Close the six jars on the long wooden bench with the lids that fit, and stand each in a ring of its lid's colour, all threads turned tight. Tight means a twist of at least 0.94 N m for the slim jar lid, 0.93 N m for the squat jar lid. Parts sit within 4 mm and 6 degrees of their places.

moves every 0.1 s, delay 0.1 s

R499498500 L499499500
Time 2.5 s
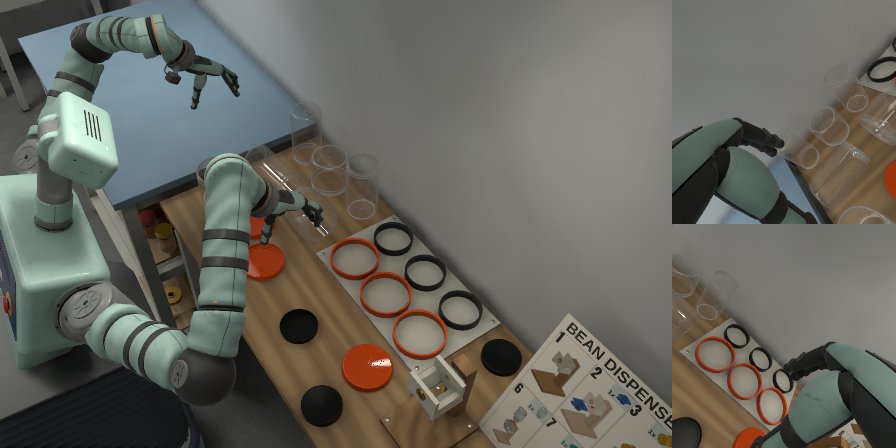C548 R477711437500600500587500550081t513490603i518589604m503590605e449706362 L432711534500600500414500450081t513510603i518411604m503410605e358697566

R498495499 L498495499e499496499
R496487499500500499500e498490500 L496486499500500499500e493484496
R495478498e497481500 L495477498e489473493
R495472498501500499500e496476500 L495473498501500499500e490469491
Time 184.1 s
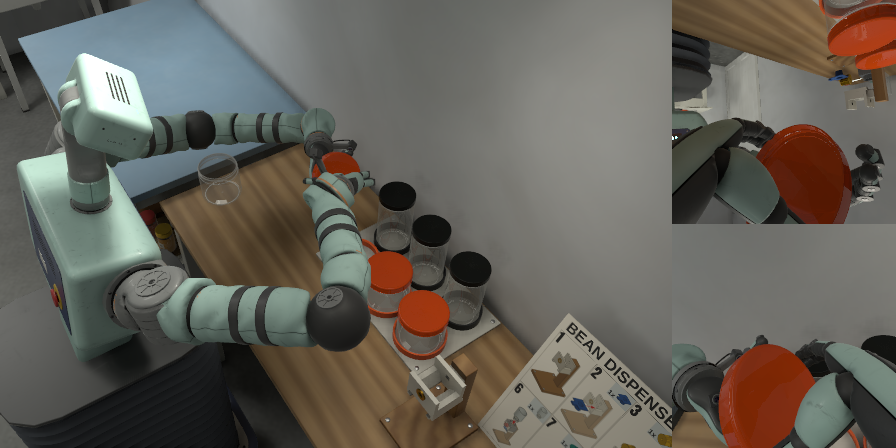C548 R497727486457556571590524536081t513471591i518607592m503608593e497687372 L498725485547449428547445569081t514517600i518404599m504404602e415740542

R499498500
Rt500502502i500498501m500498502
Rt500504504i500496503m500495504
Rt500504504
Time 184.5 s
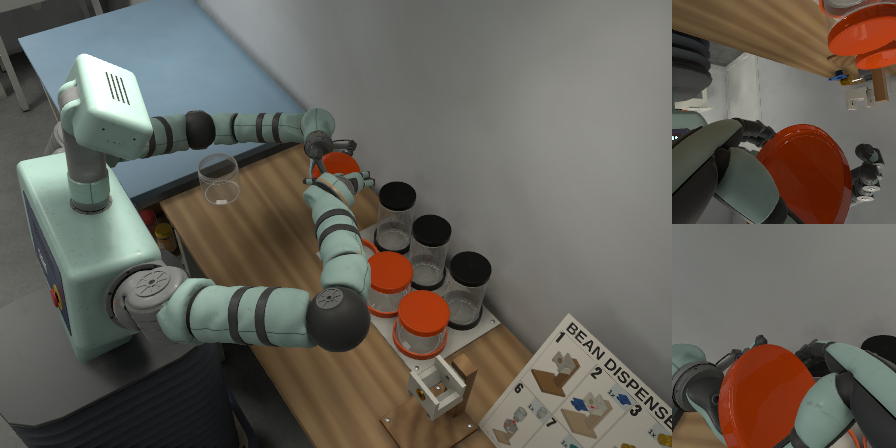C548 R498727486457555571590524536081t513472592i518606593m503607594e497687372 L498725485547449428547445569081t514517600i518404599m504404602e415740542

Rt500504503i500497503m500495504 Lt497466505m500520502
Ri500497503m500495504
Rt500503502i500496503m500495504
Rt500504502i500495503m500494503
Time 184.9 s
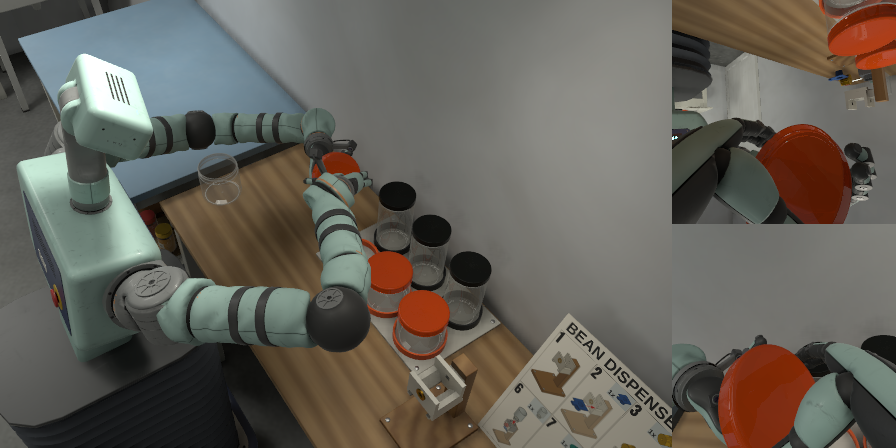C548 R498727485457555571590524536081t513475595i518602596m503600599e497687372 L498725485547449428547445569081t513517600i519404599m504404602e415740542

Rt500504502i501500500m500494503
Rt500499499i500501499m500496502
Rt500505502i500496502m500498500
Rt500506503i500494503m500497500 Lt499467506i499527506m500521503
Rt500508504i500494503
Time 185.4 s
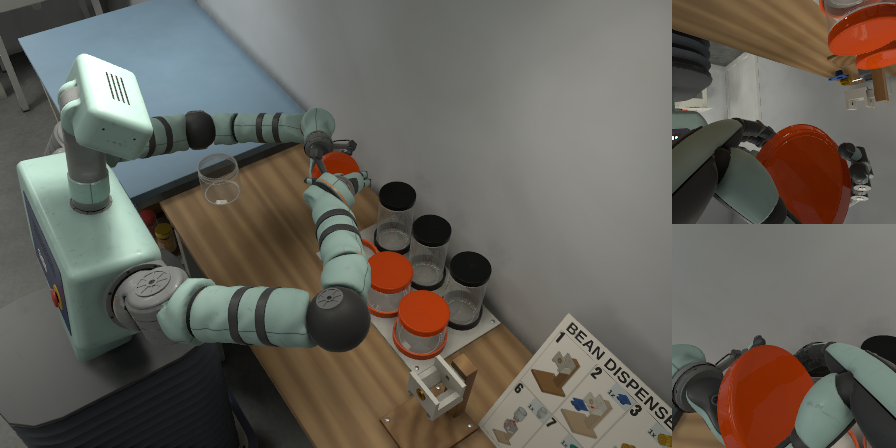C548 R498727486457555571590524536081t513477596i518600598m503597602e497687372 L498725485547449428547445569081t512517600i518404599m504404602e415740542

Rm500496501
Rm500495501
Rt499504502i499495503
Rt499504502i499494503 Lt502471507i499519505m500514502
Rt499505502i499493503m500494502 Lt500491504i500506502m500504501
Lt501500500i500499499m500499499
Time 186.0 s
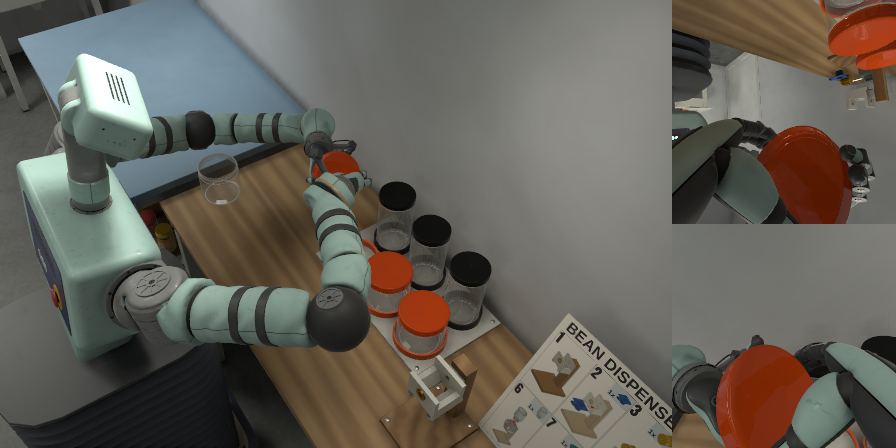C548 R498726486457555571590524536081t513481598i518599598m504596601e497687372 L498725485547449428547445569081t511520598i518406600m504406603e415740542

Rt499506503i500493503 Lt499501500i500499499m500498499
Lt499501499i500499499m500498499
Rt499508503i500492503m500493501 Lt499502499i500499499m500498499
Lt501504496i500495496m500494495
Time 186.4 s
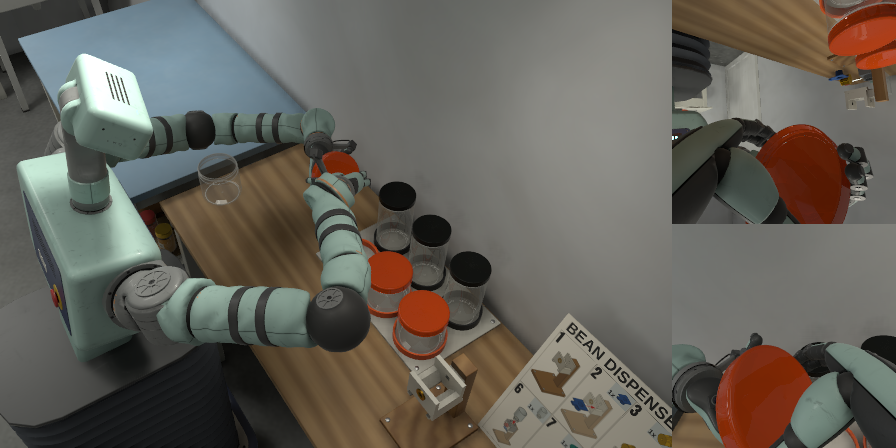C548 R498727486457555571590524536081t513481598i518598599m504595602e497687372 L498725485547449428547445569081t511522598i518402598m504403602e415740542

Rt500513504i499489504m500490502 Lt500507494i500490493m500490492
Rt500514505i499489505 Lt501505495i500490493m500492494
Lt501502498i500495498
Rt500515505i499487505m500489502 L498499501i500501501
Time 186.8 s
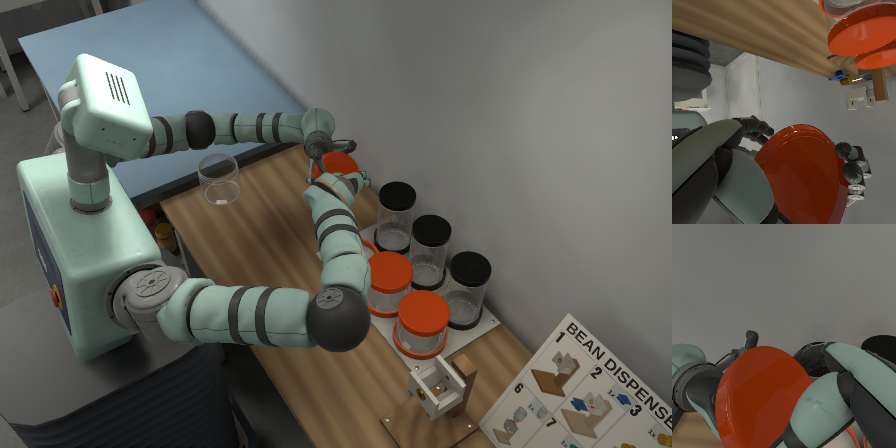C548 R498727486457555571590524536081t513482599i518597599m503595602e497687372 L498725485547449428547445569081t511528593i518393592m504394595e415740542

Rt500517505 L494503506
L491507512501501501500i500502501
Rt500519505i499485504m501489502 L489508515507507508500
L488507516513514516500
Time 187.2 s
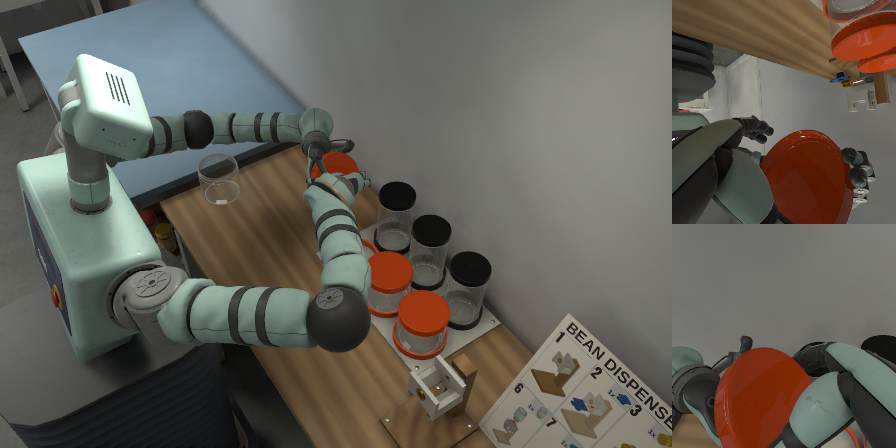C548 R498727485457555571590524536081t513482599i518597600m503595603e497687372 L497727488547450427548445568081t512528592i518394593m504393594e413740543

Rt499520506i499484505m501487502 L487506514518517521500
L485506511521516522500
Rt499522506i499483506m501486503 L482507510522515523500
L478508510524514523500
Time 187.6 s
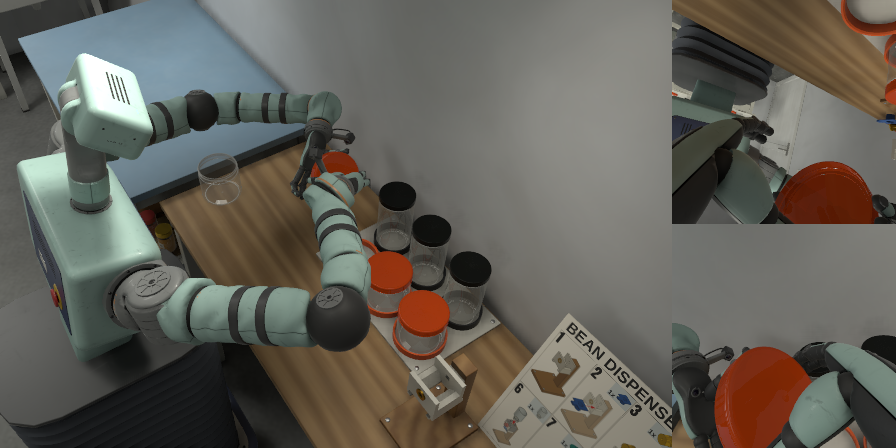C548 R498727486457555571590524536081t512482599i518596600m503595603e497687372 L491732494538483409576449541081t512528592i518394593m504393594e418726544

Rt500525506i499482505m501486502 L475510510526512522500
Rt501526506i499481505m501485502 L473513509527511521500
Rt501527506i499480505 L471515509528509520500
Rt501528506i499480505 L469516509530508519500
